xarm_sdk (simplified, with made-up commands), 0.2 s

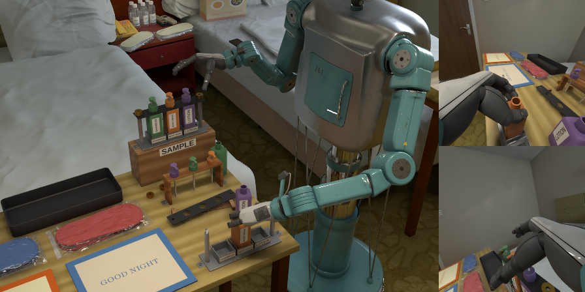R 468 -285 371, 84 30 -45, 46 -84 29, 96, tips 15 -12 123, 21 106 124, 4 106 125. L 556 155 132, -4 -70 -71, -100 6 0, 33, tips 24 -21 124, 25 -64 123, 6 -74 125. Base. Camera 1241 1167 1220, -43 -71 -56, -85 53 -1
right.set_servo_cartesian([467.9, -284.9, 370.7, 147.1, -57.3, 57.2])
right.set_gripper_position(850)
right.move_thumb(15.0, -12.0, 123.1)
right.move_index(21.2, 105.6, 124.3)
right.move_middle(4.0, 106.3, 125.3)
left.set_servo_cartesian([555.8, 154.9, 131.8, 179.8, -44.5, -93.1])
left.set_gripper_position(292)
left.move_thumb(23.5, -21.0, 123.5)
left.move_index(24.5, -64.1, 122.6)
left.move_middle(6.5, -73.9, 125.2)
base.move(0.0, 0.0, 0.0)

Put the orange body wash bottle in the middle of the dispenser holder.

right.set_servo_cartesian([467.6, -285.0, 370.3, 147.2, -57.3, 57.1])
left.set_servo_cartesian([555.8, 155.0, 141.8, 179.8, -44.4, -93.1])
left.set_gripper_position(433)
left.move_thumb(19.5, -11.0, 124.5)
left.move_index(24.5, -78.1, 124.6)
left.move_middle(6.5, -81.9, 125.2)
base.move(-0.1, 0.0, 0.0)
